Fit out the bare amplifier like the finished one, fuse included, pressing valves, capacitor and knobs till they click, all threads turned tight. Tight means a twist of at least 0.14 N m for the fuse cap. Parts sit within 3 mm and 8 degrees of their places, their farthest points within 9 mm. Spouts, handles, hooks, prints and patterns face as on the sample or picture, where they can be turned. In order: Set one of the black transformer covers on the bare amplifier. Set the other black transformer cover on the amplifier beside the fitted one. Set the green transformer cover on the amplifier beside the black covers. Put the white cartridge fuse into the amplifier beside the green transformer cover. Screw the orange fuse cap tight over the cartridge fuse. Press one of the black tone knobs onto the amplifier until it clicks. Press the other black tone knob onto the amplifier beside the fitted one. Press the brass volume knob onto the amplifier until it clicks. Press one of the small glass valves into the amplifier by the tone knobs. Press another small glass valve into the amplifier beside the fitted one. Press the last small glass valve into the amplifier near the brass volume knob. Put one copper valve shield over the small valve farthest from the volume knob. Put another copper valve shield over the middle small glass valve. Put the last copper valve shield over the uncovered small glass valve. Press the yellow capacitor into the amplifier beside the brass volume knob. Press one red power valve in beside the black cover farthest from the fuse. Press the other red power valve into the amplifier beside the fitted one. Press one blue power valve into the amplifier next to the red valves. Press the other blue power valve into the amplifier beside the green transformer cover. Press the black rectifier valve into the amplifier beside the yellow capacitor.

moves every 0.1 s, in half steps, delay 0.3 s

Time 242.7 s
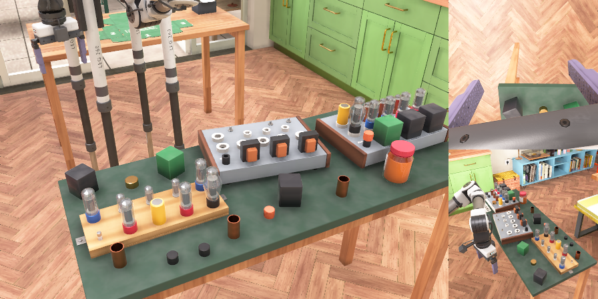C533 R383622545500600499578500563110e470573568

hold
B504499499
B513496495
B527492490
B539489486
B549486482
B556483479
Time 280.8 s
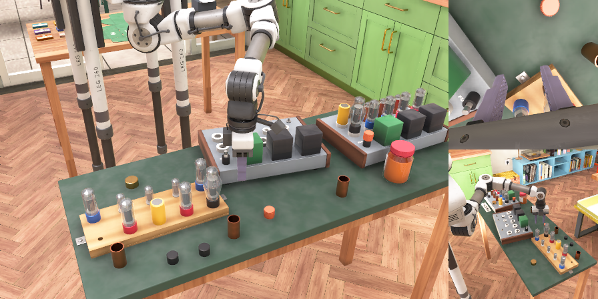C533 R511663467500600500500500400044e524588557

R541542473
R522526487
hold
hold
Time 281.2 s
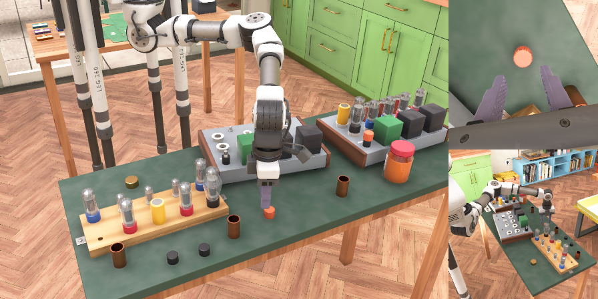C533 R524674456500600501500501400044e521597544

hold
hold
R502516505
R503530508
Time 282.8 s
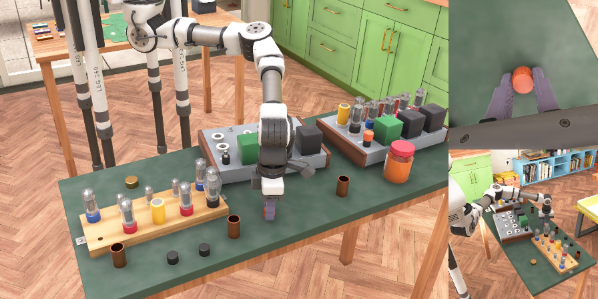C533 R526683456501600500500500400024e521603543

R491446512
R479426531
R468422550
R458424563e515452562
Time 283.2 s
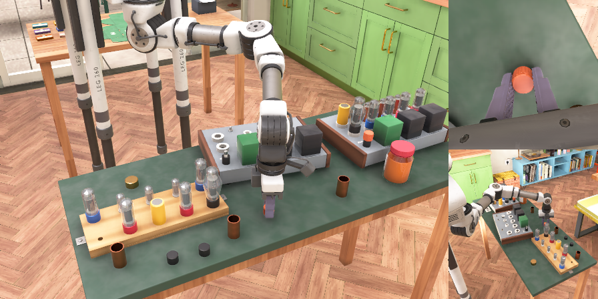C533 R526680456501600500500500400024e521602544

R452430569
R448434574
R447436576
R449440577
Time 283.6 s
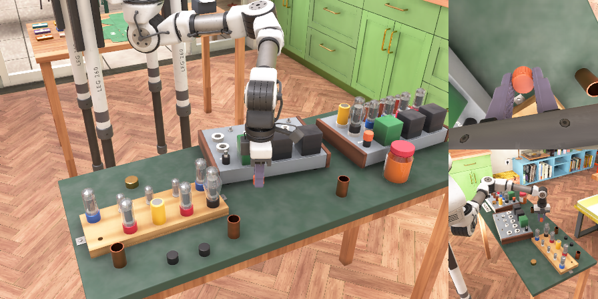C533 R520665465502600500500500400024e524592554

R449448577
R451474571
R457506561e506510545
R472534538e516546525
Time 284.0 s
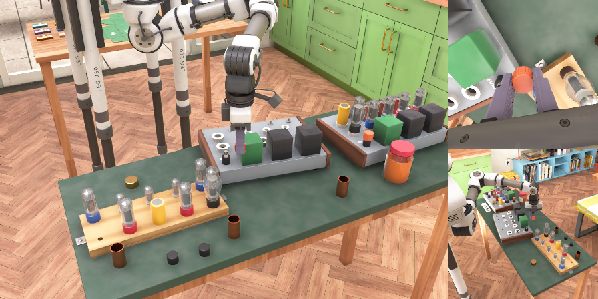C533 R507650483502600499500499400024e524581569

R487546516e515546510
R496532505e507526498
R497512501e502504501
hold
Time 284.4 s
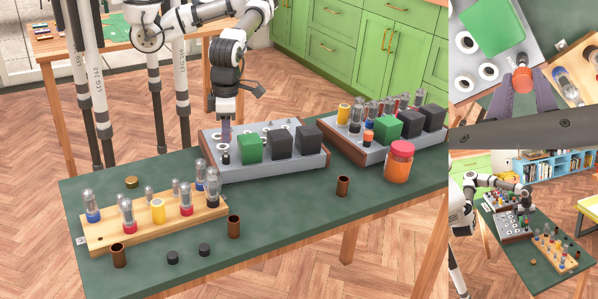C533 R500651493501600500500500400024e526582579

hold
R503514499
R503526499
R501528498
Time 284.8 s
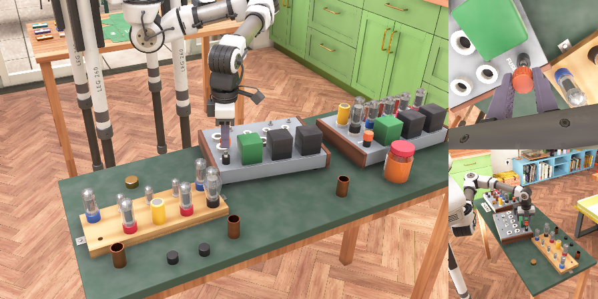C533 R499656494501600500500500400024e526584579

R500524500
R500522500
R500518500
R500510500
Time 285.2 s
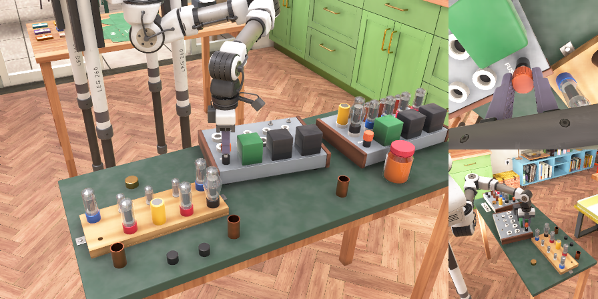C533 R500660494501600500500500400024e527586578

hold
hold
R500504500500544500500
R500504500500590500500
R500504500500608500500
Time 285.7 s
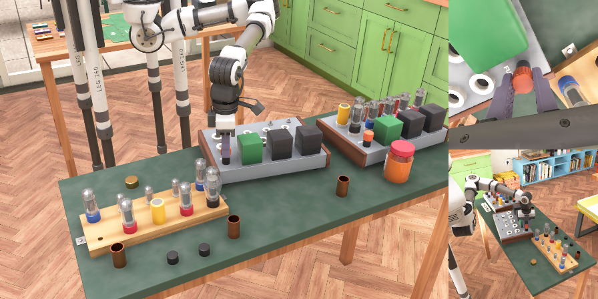C533 R499663494501600500500500400024e527588578

R500504500498610499500
R500504500500610500500
R500504500500610500500
R501504498500610500500
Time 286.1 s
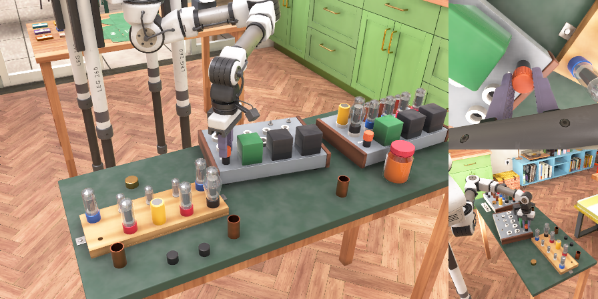C533 R499663494501600500450501413024e528590578

R501504498500608500500
R500504500500608500500
R500504500500610500500
R500502500500610500500
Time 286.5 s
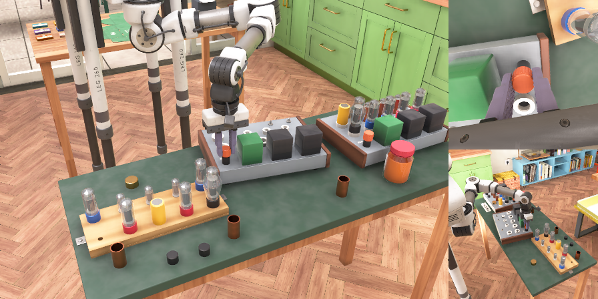C533 R499663494501600500403501476024e528592578

R500502500500610500500
R500502500500610500500
R500502500500610500500
R500502500500610500500e502518501
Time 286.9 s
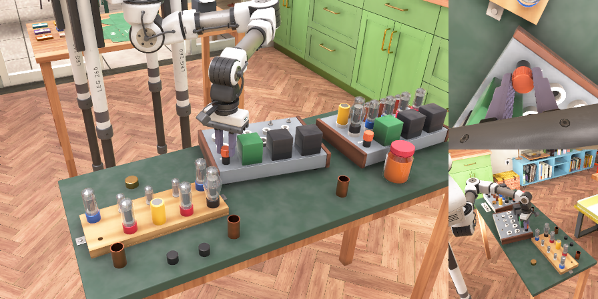C533 R499663494501600500415501553024e528595579

R500502500500610500500
R500502500500608500500
R500502500500608500500
R500502500500610500500
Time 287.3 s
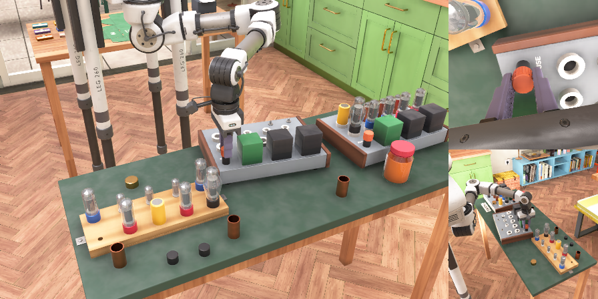C533 R500663494501600500480501598024e529597579

R500502500500610500500
R500502500500610500500
R500502500500608500500
R500502500500608500500
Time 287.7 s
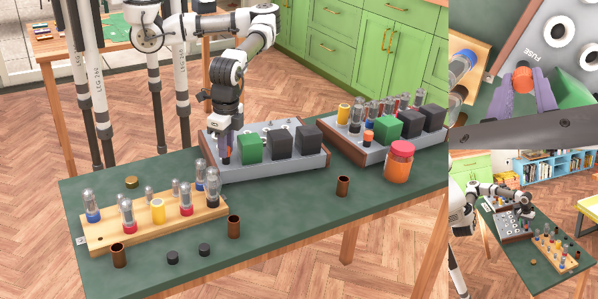C533 R500663494501600500548500588024e529599579

R500502500500602500500
R500502500500566500500
hold
hold
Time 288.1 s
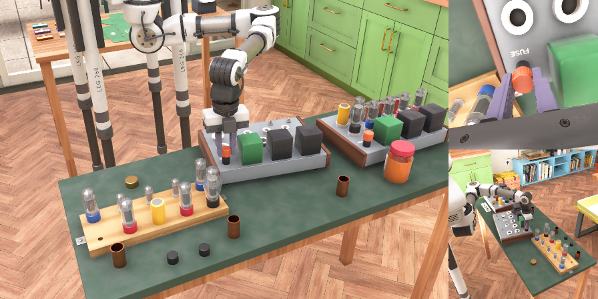C533 R499663494501600500599499516024e529601579

hold
R500502500500500500510
R500500500500500500509
hold
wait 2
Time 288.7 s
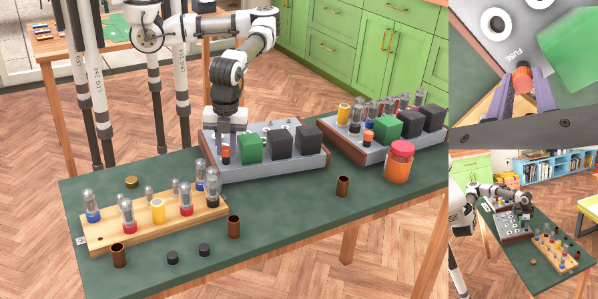C533 R499663494501600500599499487024e529601579

hold
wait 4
R500500500500456500500
R500500500500410500500
R500500500500390500500
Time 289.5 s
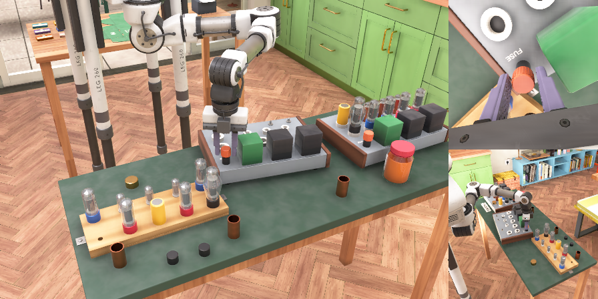C533 R499663494501600500599499487033e529601579

R500500500500390500500e500498500
R500500500500390500500
R500500500500390500500
R500500500500390500500
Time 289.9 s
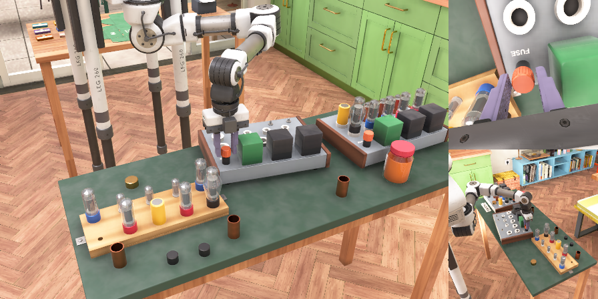C533 R499663494501600500596499529033e529600579

R500500500500390500500
R500500500500390500500e500498500
R500500500500390500500
R500500500500390500500
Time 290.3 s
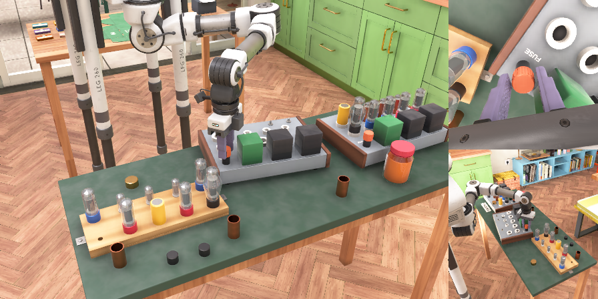C533 R499663494501600500534500594033e529598578

R500500500500390500500
R500500500498390499500
R500500500498390499500
R500500500500390500500
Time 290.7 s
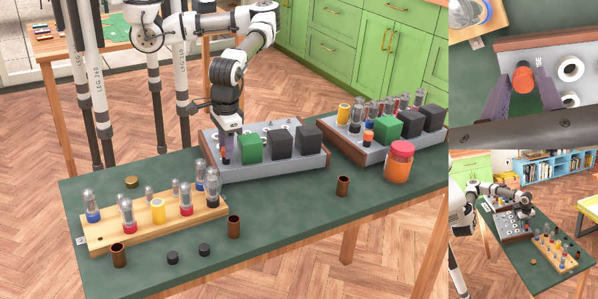C533 R500663494501600500455500589033e529597578

R500500500499390502500e499494502
R500500500499390502500
R500500500500390500500
R500500500500390500500
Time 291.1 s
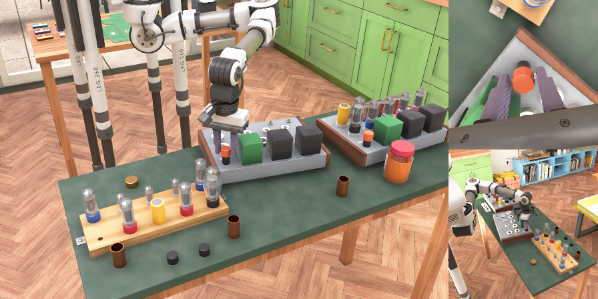C533 R500663494501600500404501528033e528594578

R500500500500390500500e498490499
R500500500500390500500
R500500500500390500500
R500500500500390500500
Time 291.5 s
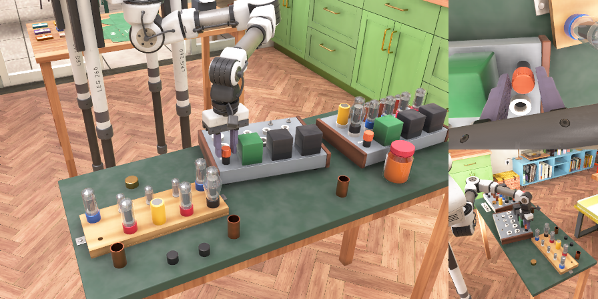C533 R499663494501600499414500449033e528592578

R500500500500396500467e498490499
R500500500500432500500
R500500500500472500500
hold
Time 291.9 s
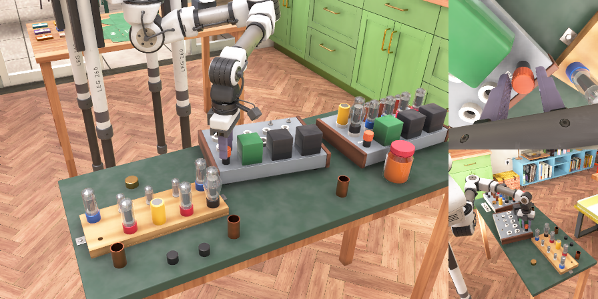C533 R499663494501600499478500402033e527589578

R500500500500498500500
hold
hold
hold
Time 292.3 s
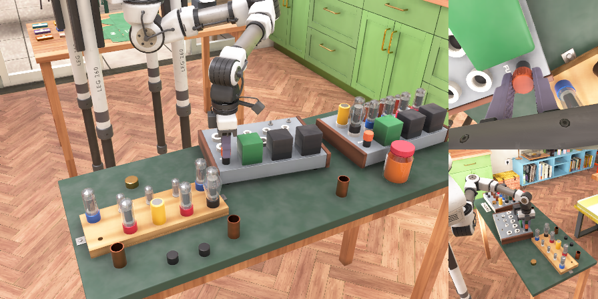C533 R499663494501600499510499400024e527588578

hold
R500500500500546500500
R500500500500592500500
R500500500500610500500
R500500500500610500500
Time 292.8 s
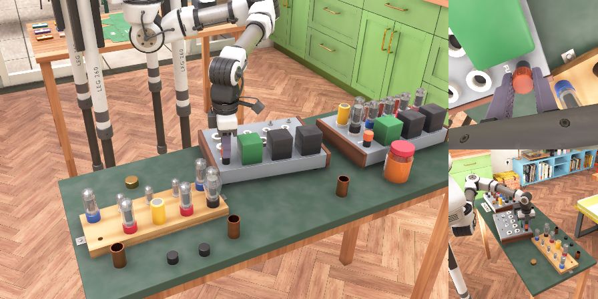C533 R499663494501600499510499401024e527588578

R500500500500610500500
R500500500500612500500
R500500500500612500500
R500500500500610500500
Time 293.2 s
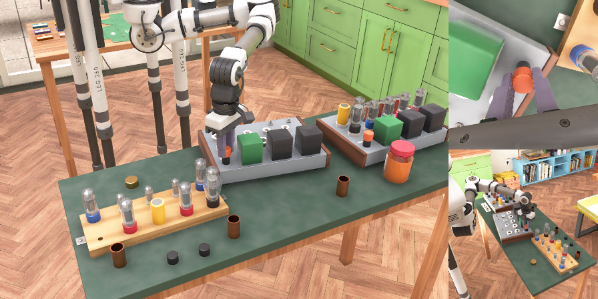C533 R499663494501600499433500426024e528591578

R500500500500610500500
R500500500500612500500
R500500500500612500500
R500500500500610500500
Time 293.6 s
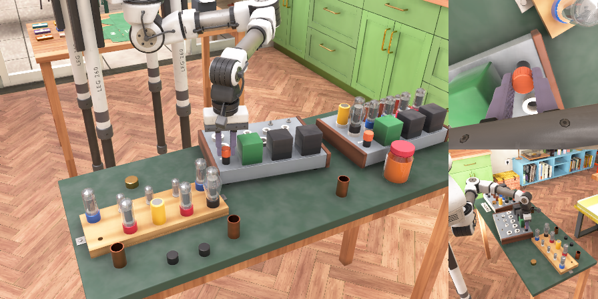C533 R499663494501600500401500489024e528594579

R500500500498610499500
R500500500498610499500
R500500500500612500500
R500500500498612499500
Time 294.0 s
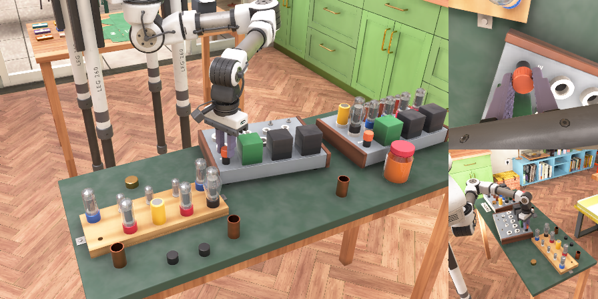C533 R499663494500600500425500566024e529596578

R500500500498610499500
R500500500500610500500
R500500500500612500500
R500500500498612499500
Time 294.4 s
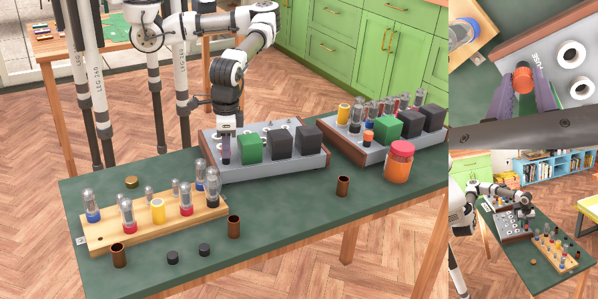C533 R499664494501600500497500600024e529598579

R500500500500610500500
R500500500500610500500
R500500500500610500500
R500500500500604500500
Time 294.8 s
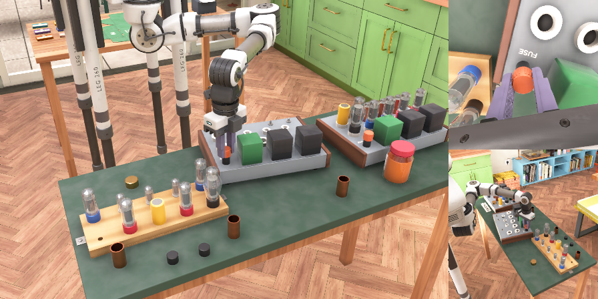C533 R499664494501600500578499562024e529599578

R500500500500566500500
R500500500500524500500
hold
hold
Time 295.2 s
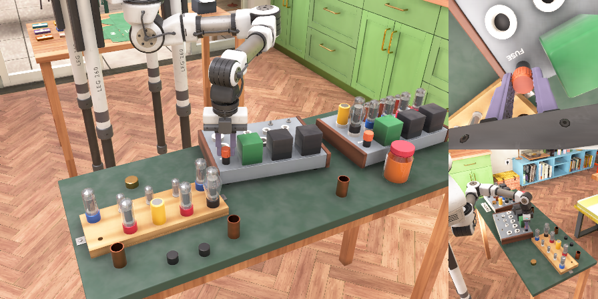C533 R499664494501600500600499491024e529600579

R500500500500500500510
R500500500500500500509
hold
hold
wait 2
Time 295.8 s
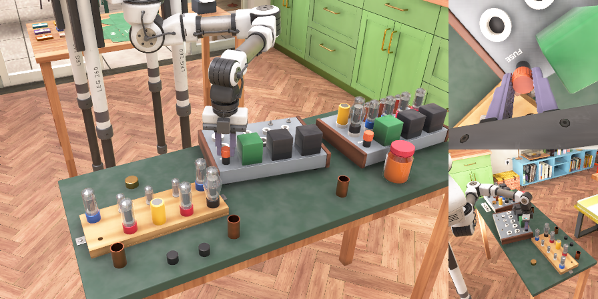C533 R499664494501600500599499487028e529601579

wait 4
R500500500500454500500e501506503
R500500500500408500500
R500500500500392500500
R500500500500392500500
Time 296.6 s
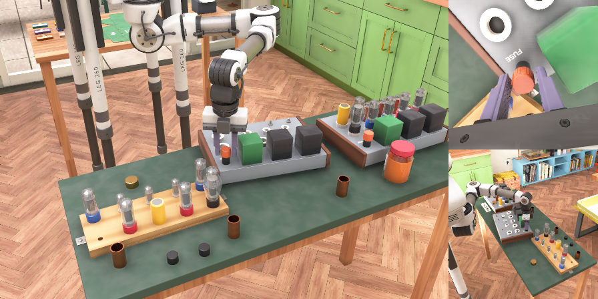C533 R499664494501600500600499490033e529601579

R500500500500390500500
R500500500500390500500
R500500500500390500500e500498500
R500500500500390500500
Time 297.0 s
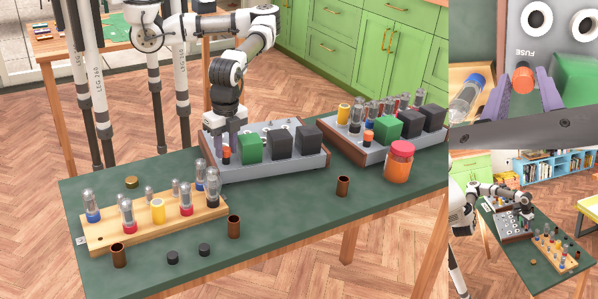C533 R499664494501600500576499564033e529600578

R500500500498390499500
R500500500498390499500
R500500500499390502500
R500500500499390502500
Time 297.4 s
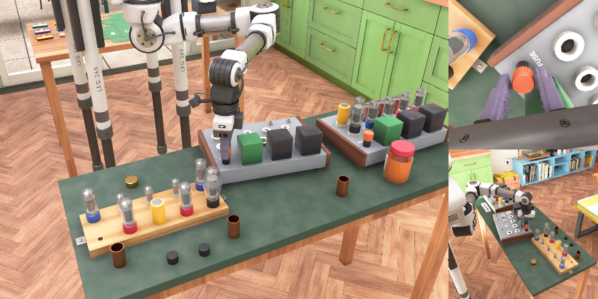C533 R500664494501600500505500600033e529599578

R500500500500390500500e499496497
R500500500500390500500
R500500500500390500500
R500500500500390500500
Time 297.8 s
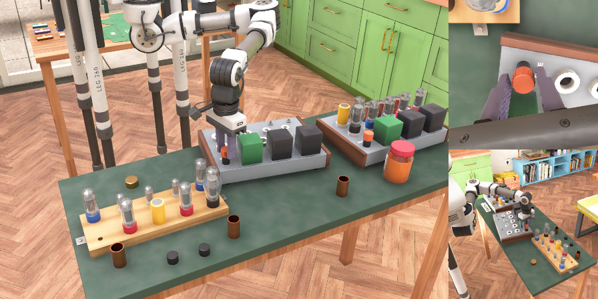C533 R500664494501600500438501579033e529596579

R500500500500390500500
R500500500500390500500
R500500500500390500500e499492502
R500500500500390500500
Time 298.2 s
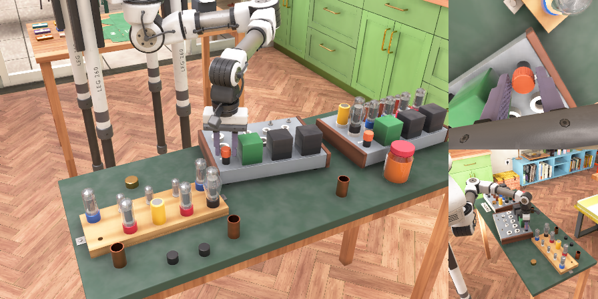C533 R499664494501600500400501498033e528594578

R500500500500390500500
R500500500500390500500
R500500500500390500500e498490499
R500498500500396500467
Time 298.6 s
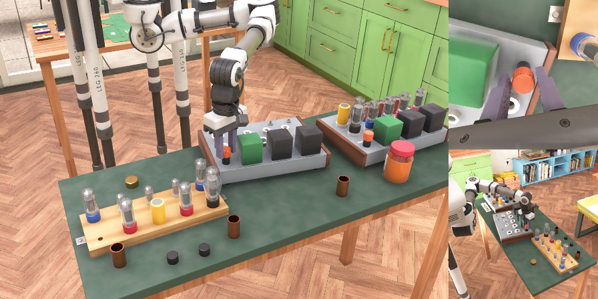C533 R500664494501600500433500426033e528592578

R500500500500432500500
R500500500500472500500
R500500500500492500500
hold
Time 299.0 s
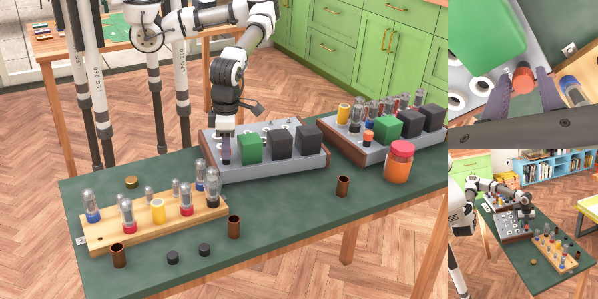C533 R500664494501600500503500400033e527589578

hold
hold
hold
hold
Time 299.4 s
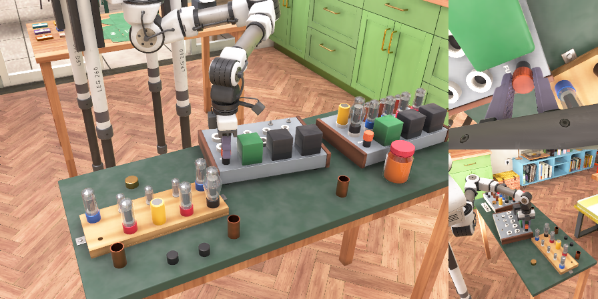C533 R500664494501600500510500400024e527588578

R500500500500546500500
R500500500500592500500
R500500500500610500500
R500500500500610500500
R500500500500610500500
R500500500500610500500
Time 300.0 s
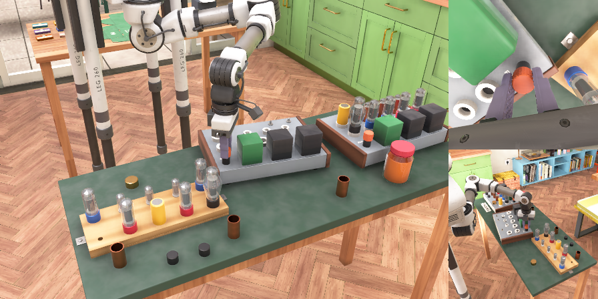C533 R500664494501600500467500406024e528590578

R500500500500610500500
R500500500500612500500
R500500500500612500500
R500500500500610500500
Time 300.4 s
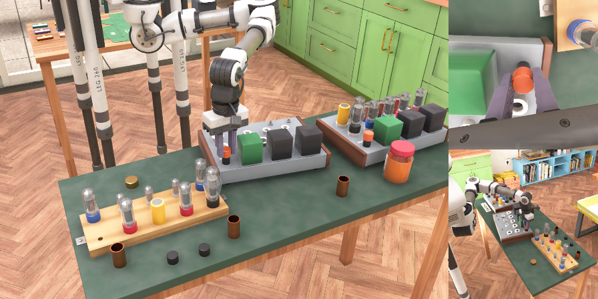C533 R499664494501600500409501460024e528593578

R500500500500610500500
R500500500500610500500
R500500500500612500500
R500500500500612500500
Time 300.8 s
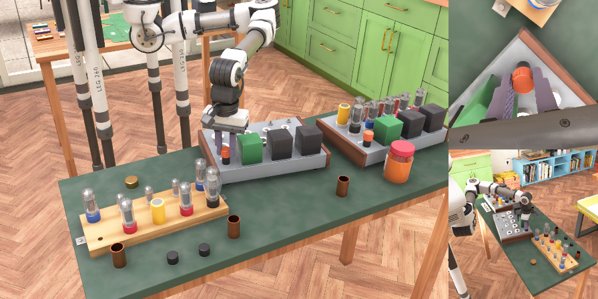C533 R499664494501600500408501540024e529595578

R500500500500610500500
R500500500500610500500
R500500500500610500500
R500500500500610500500
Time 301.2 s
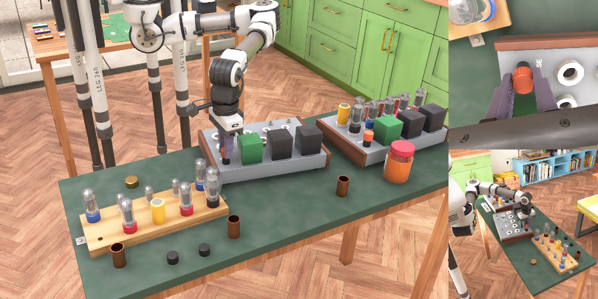C533 R499664494501600500458500591024e529597578

R500500500500612500500
R500500500500612500500
R500500500500610500500
R500500500500610500500
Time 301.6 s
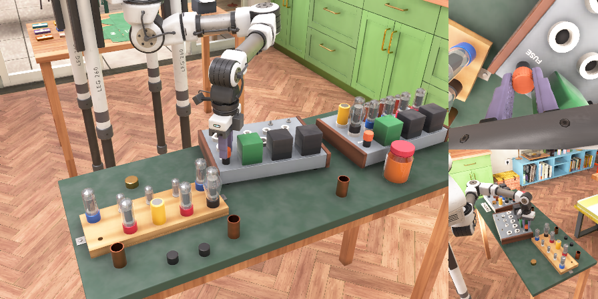C533 R499664494501600500546500589024e529599578

R500500500500610500500
R500500500500604500500
R500500500500566500500
R500500500500524500500
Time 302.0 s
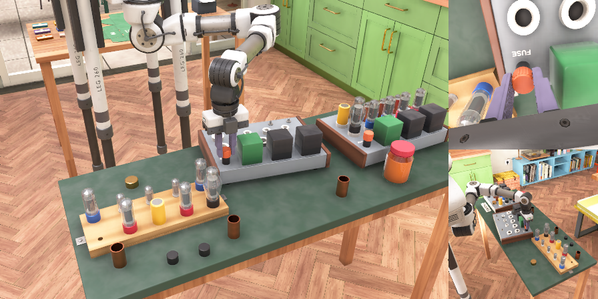C533 R499664494501600500593499536024e529600579

hold
hold
R500500500500500500510
R500500500500500500509
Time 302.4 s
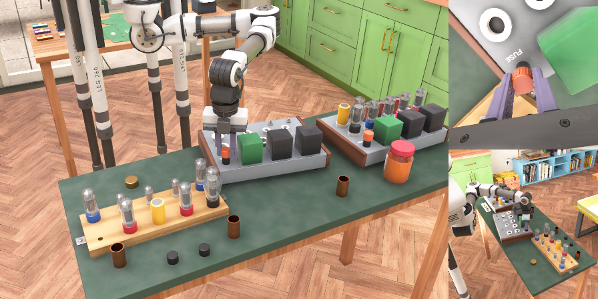C533 R499664494501600500599499487024e529601579

hold
hold
hold
hold
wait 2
